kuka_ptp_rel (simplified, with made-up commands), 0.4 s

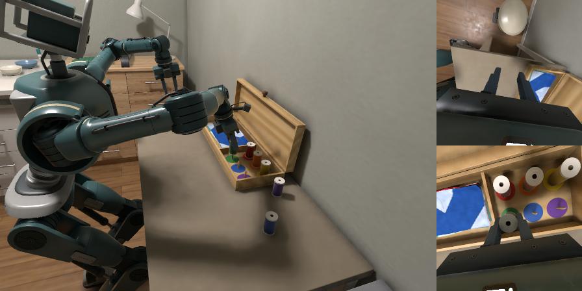R joints 109 21 -111 88 -90 69 -113, 559 -69 877, 34 0 -94, 1 -100 1, 32. L joints 131 70 -110 121 104 -94 -41, 386 301 968, 17 0 -98, 98 0 17, 36. Torso joints 262. Base. Camera 230 -833 1354, 29 81 -51, 95 -30 5

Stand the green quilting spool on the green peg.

R: PTP_REL {A1 -1.25, A2 -0.05, A3 -0.74, A4 0.26, A5 -1.33, A6 -1.21, A7 0.80}
R: GRIP(25.8)
